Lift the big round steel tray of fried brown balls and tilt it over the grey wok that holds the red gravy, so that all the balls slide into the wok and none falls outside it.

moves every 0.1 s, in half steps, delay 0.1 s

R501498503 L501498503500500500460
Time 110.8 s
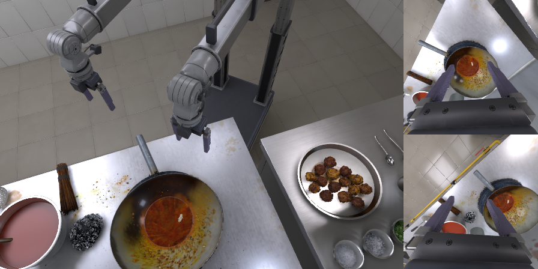C561 R409676377500600500589500455080e421613400 L485676339500600500589500455080e497613362

R498498506497500501500 L508498501499500497460
R492498510495502502500 L519496501498500495460
R484496520492504505500 L540496502494498489500
R473496531486506508500 L563494503490498481460
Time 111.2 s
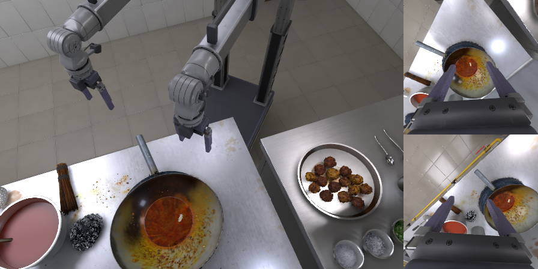C561 R408676378499600498589500454080e420613402 L488676339503600499589497455071e497613362

R464492544479508511500 L587490503487498473460
R458490553476510512500 L600484502484498470467
R457486556475510514500 L606478504482498468500
R457482556475510516500 L605474506485498466500
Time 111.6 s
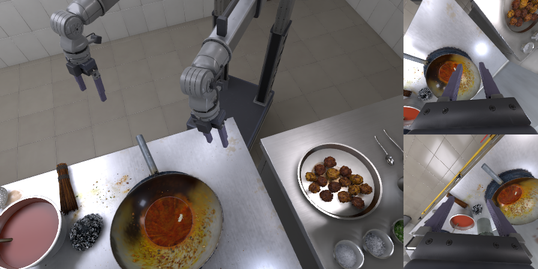C561 R400675388491598483586500449080e419613417 L507674339522597489588476458035e503613368

R459480557476510517500 L605468506485496466500
R461476558476510517500 L602464507485496466500
R463474559476512517500 L601458511483498466500
R466470562476512517500 L598454514483498466500
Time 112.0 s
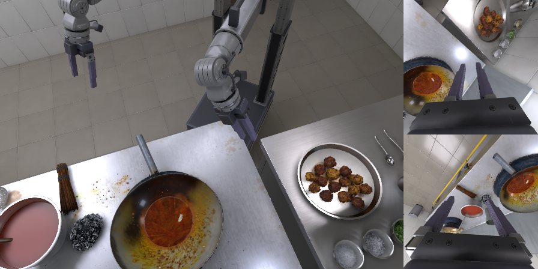C561 R392671398479593469583500444080e420613438 L526669340542589481581454463025e510613375

R469468563478510519500 L594450517485496466500
R471464564478510519500 L592446516485496466500
R473462565478510519500 L587440518486498465500
R476460568478510519500 L584436521486498465500
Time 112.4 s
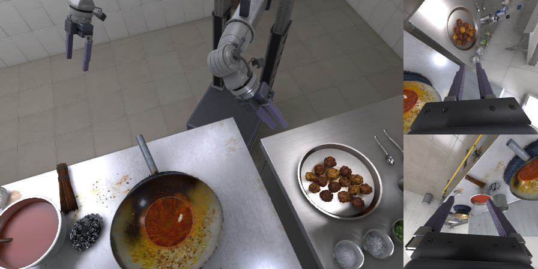C561 R384664413463581455577500436080e423613458 L549657343565571471565429473025e517613383

R480456569478510519500 L579434524486496465500
R484454569478512519500 L574432526485496466500
R488456566480512518500 L567432526487498467500
R492458561485510518500 L557438524488498470500
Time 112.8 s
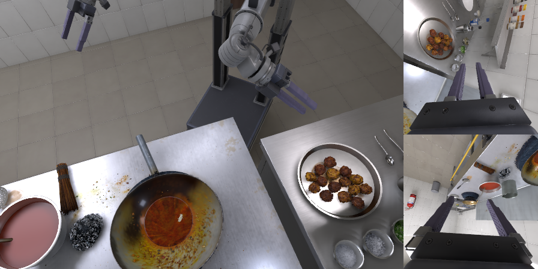C561 R380655427449567446572499431080e429613477 L565644349580549467546413482025e523613392

R495466547488506515500 L542450520491498477500
R497476531492504510500 L525466514495498485500
R497486514496502505500 L512480507497500492500
R499494504
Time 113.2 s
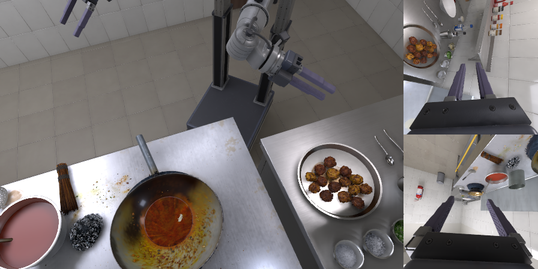C561 R379649436441558444569500428080e434613488 L573635352587535466533406487025e527613397

hold
L500498500
hold
R502498501
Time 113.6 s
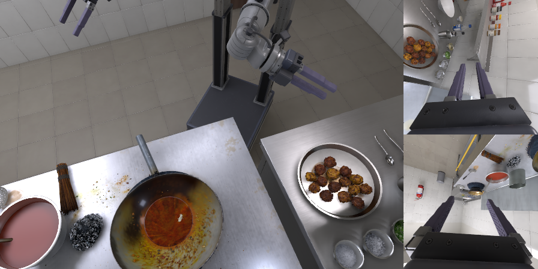C561 R379649436441557444569500428080e434613489 L573635352587534465532406488025e527613398

hold
R502498501
hold
hold
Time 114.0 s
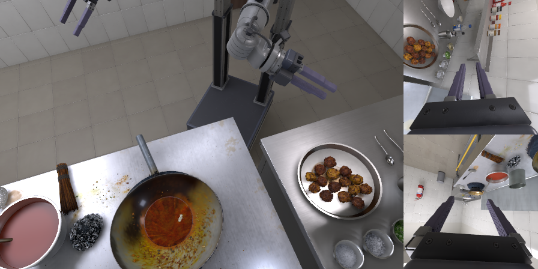C561 R379649436441557444569500428080e435613489 L573635352587534465532406488025e527613398

hold
R502502501 L500502500
R502508501e502510501 L500508500e498510499
R500516500e502520501 L502516501e498520499
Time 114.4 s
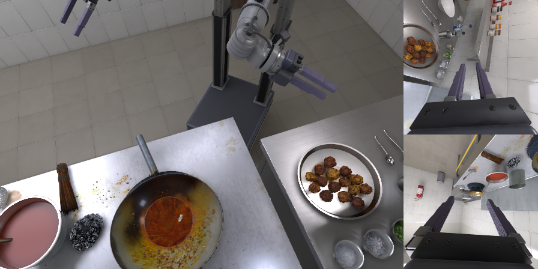C561 R379649436441558444569500428080e435613489 L573635352587535465533406487025e527613398

R500524500e502528501 L502522501e498528499
R500528500e500532500 L500528500e498532499
R499534502e502538501 L500536500e498538499
R500540500e500540500 L500542500e498540499
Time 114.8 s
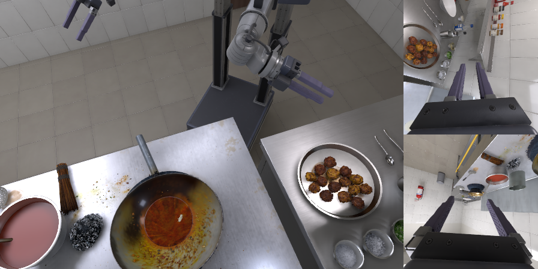C561 R379655436441558444569500428080e435618489 L573641352587535465532406488025e527618398

R500546500e498542499 L500546500e501542498
R502554501e497544497 L500552500e501544498
R502554501e499546497 L501552503e501546498
R500552500e499544497 L501552503e501544498
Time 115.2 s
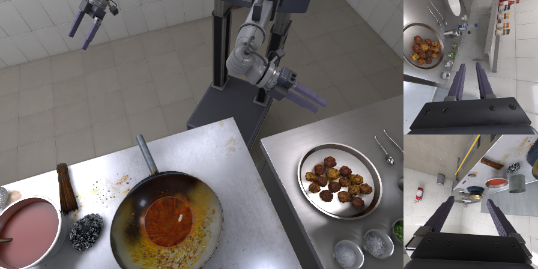C561 R379665436441559444569500428080e434627488 L573651352587536465533407487025e527627398

R500548500497500503500e500544500 L500548500e501544498
R499548502e500544500 L500548500500500496500e499544497
R499550502e500544500 L500550500e501544498
R500550500e498544499 L500550500e501544498
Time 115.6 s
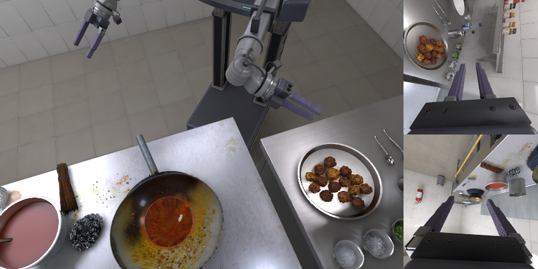C561 R379675436441559444569500428080e434637488 L573661352587536465533407487025e528637398

R502548501e501544498 L500548500e500544500
R502548501e501544498 L502548501e500544500
R500550500e501544498 L502548501e500544500
R500550500e499544497 L500548500e500544500
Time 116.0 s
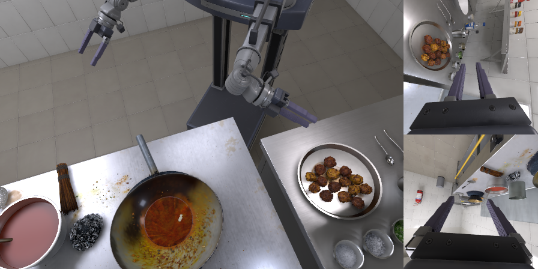C561 R379685436441559444569500428080e434647489 L573671352587536465533407487025e528647397

R500550500e499544497 L500550500e500544500
R500550500e500544500 L500550500e500544500
R500548500e500544500 L500546500e500544500
R502548501e500546500 L499548502e500546500
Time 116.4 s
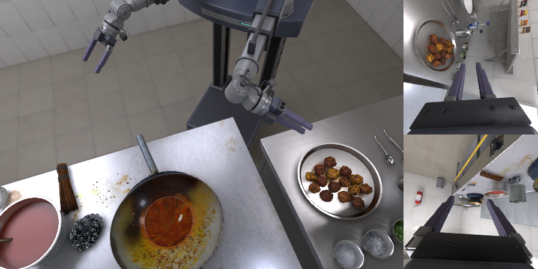C561 R379695436441559444569500428080e434657488 L573681352587536465533407487025e528657397

R502550501e500544500 L499550502e500544500
R500550500e499544497 L502550501e501544498
R500550500e499544497 L502550501e501544498
R500548500e500544500 L500546500e500544500
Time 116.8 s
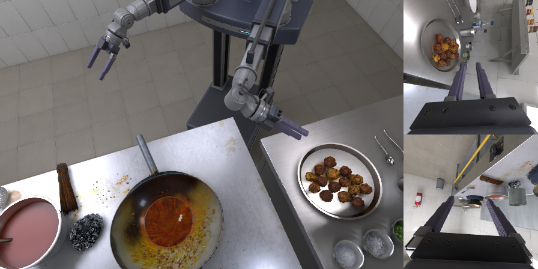C561 R379705436441559444569500428080e434667488 L573691352587536465533407487025e528667397

R500546500e500544500 L500546500e498544499
R500550500e498544499 L500550500e501544498
R501552503e498544499 L500550500e501544498
R501550503e500544500 L500548500e500544500
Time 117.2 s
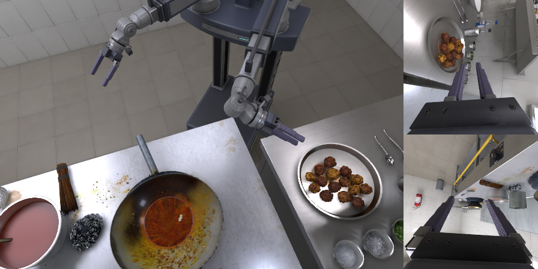C561 R379715436441559444569500428080e434677488 L573701352587536465533407487025e528677397

R500548500e500544500 L500546500e500544500
R500548500e499544497 L502548501e500544500
R500548500e501544498 L502548501e500544500
R500548500e500544500 L500548500e500544500
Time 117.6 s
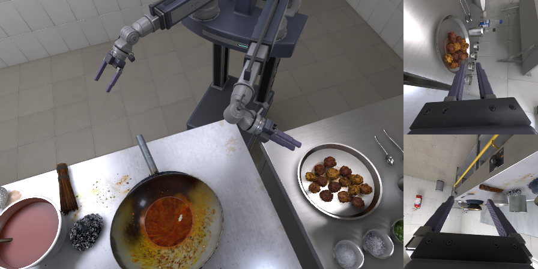C561 R379725436441559444569500428080e434687488 L573711352587536465533407487025e528687397

R500550500e499544497 L500548500e500544500
R500550500e500544500 L499548502e500544500
R502550501e500544500 L499550502e500544500
R502550501e500544500 L500550500e500544500
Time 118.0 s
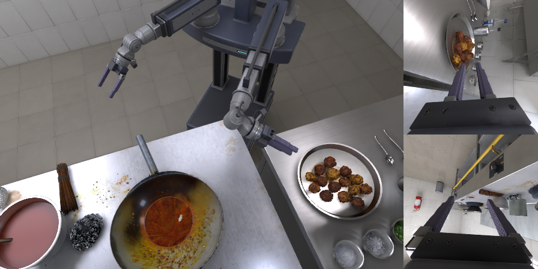C561 R379735436441559444569500428080e434697488 L573721352587536465533407487025e528697397

R500548500e500544500 L500546500e501544498
R500542500e502544501 L502542501e500544500
R500536500e503544503 L500536500e497544501
R500528500e503534503 L500528500e498534499
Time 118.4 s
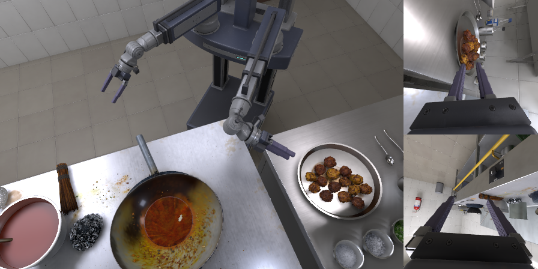C561 R379744436441558444569500428080e434707489 L573729352587535465533406487025e527707398

R500518500e500522500 L500518500e500522500
R502510501e500512500 L502510501e500512500
R501504503e500506500 L502506501e500506500
R500500500
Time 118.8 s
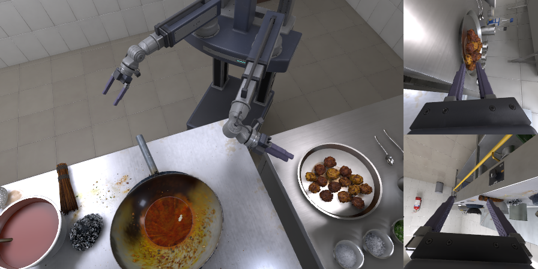C561 R380749436441557443569500428080e435713489 L573734352587534465532406487025e527713398

hold
hold
L504504500501500503500
L512512496502500507500
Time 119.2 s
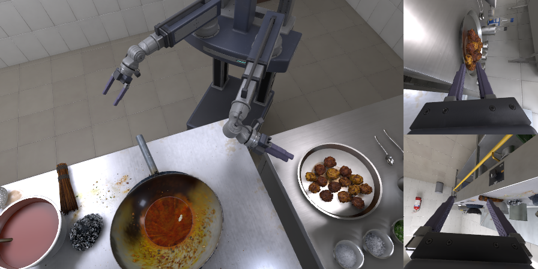C561 R379749436441557443569500428080e435713489 L573735352587534465532406487025e527713398

L526524493504500512500
L538534491507500515500
L541534492506500517500
L539530493505500515500
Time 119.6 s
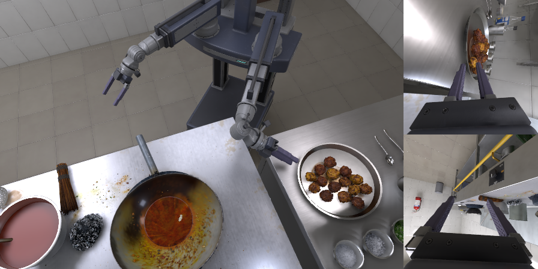C561 R379749436441557443569500428080e435713489 L579740351584544467541410484025e533713396

L537522493505500510500
L534512489504500506500
L526504488501500503500
L518500492
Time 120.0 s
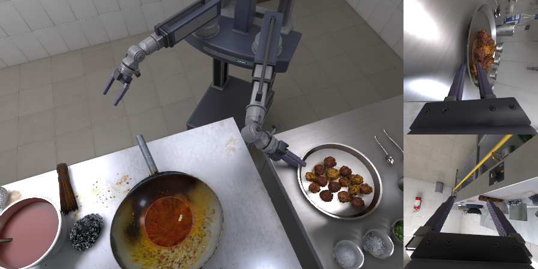C561 R379749436441557443569500428080e435713489 L587745349580550468547414481025e542713394

L512498496
hold
hold
L500498500500500500475
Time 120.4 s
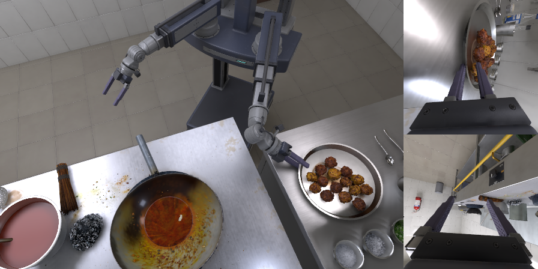C561 R379749436441557443569500428080e435713489 L589745348580550468547414481025e544713393

hold
hold
hold
hold
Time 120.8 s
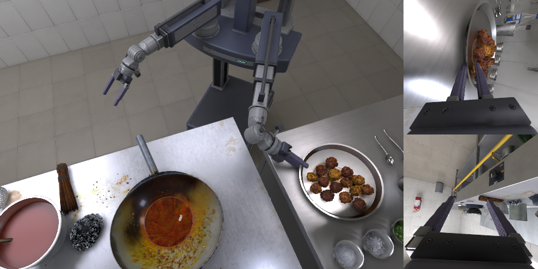C561 R379749436441557443569500428080e435713489 L589745348580551468547414481015e544713392

hold
hold
hold
hold
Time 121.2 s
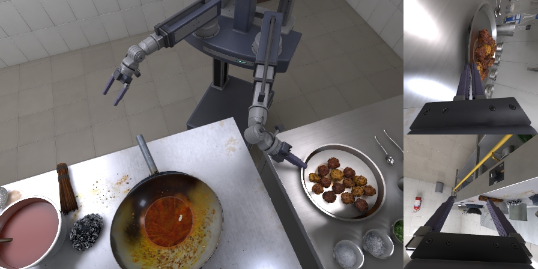C561 R379749436441557443569500428080e435713489 L589745348580550468547414482004e544713392

hold
hold
hold
hold
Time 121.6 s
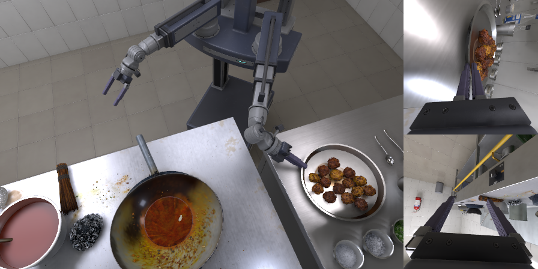C561 R379749436441557443569500428080e435713489 L589745348580550468547414482004e544713392

hold
L492500505
L482500508
L466500515
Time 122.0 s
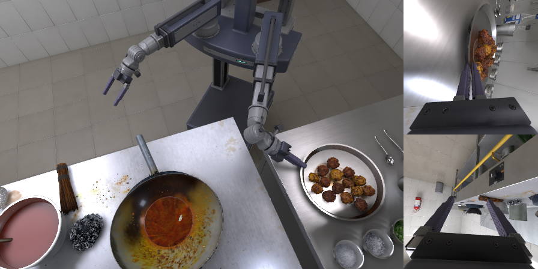C561 R380749436441557444569500428080e435713489 L588745348580550468547414482004e543713393

L449500521
L429500529
L417500533
L409500536
